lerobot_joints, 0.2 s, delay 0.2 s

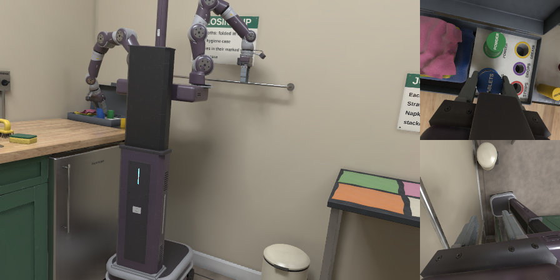R joints 61 -15 17 128 0 51 -151, 173 -386 1274, 0 0 -100, -100 -1 0, 54. L joints 75 41 43 73 56 32 -132, 261 566 998, 44 -6 -90, -12 -99 1, 52. Torso joints 908. Base. Camera -1624 -807 1270, 94 30 -18, 32 -94 9
{"right_j1.pos": 60.7, "right_j2.pos": -15.2, "right_j3.pos": 16.8, "right_j4.pos": 127.7, "right_j5.pos": 0.3, "right_j6.pos": 50.7, "right_j7.pos": -151.4, "right_grip.pos": 57, "left_j1.pos": 75.3, "left_j2.pos": 40.6, "left_j3.pos": 42.9, "left_j4.pos": 73.4, "left_j5.pos": 55.8, "left_j6.pos": 32.3, "left_j7.pos": -132.3, "left_grip.pos": 55, "t1.pos": 907.5, "forward.pos": 0.0, "left.pos": 0.0, "turn_left.pos": 0.0}

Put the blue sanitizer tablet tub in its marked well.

{"right_j1.pos": 60.7, "right_j2.pos": -15.1, "right_j3.pos": 16.8, "right_j4.pos": 127.7, "right_j5.pos": 0.3, "right_j6.pos": 50.7, "right_j7.pos": -151.4, "right_grip.pos": 57, "left_j1.pos": 75.3, "left_j2.pos": 41.2, "left_j3.pos": 43.4, "left_j4.pos": 72.8, "left_j5.pos": 56.5, "left_j6.pos": 32.0, "left_j7.pos": -133.1, "left_grip.pos": 52, "t1.pos": 907.6, "forward.pos": 0.1, "left.pos": -0.1, "turn_left.pos": 0.0}
